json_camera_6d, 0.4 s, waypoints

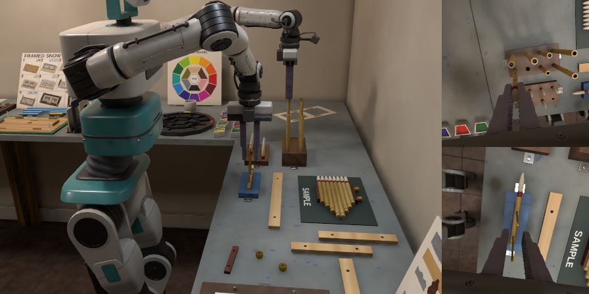R 90 26 1336, 3 93 37, 99 2 -14, 24. L 243 -187 1561, 3 93 37, -13 37 -92, 10. Base. Camera 628, -3 -93 -37
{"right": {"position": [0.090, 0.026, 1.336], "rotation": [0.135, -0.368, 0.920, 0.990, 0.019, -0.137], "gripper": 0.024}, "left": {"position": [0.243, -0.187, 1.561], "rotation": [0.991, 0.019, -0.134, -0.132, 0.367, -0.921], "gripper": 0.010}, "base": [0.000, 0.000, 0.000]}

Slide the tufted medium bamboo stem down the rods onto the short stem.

{"right": {"position": [0.096, -0.047, 1.312], "rotation": [0.244, -0.478, 0.844, 0.955, -0.033, -0.295], "gripper": 0.024}, "left": {"position": [0.232, -0.222, 1.503], "rotation": [0.995, 0.097, 0.016, -0.010, 0.260, -0.965], "gripper": 0.000}, "base": [0.000, 0.000, 0.000]}
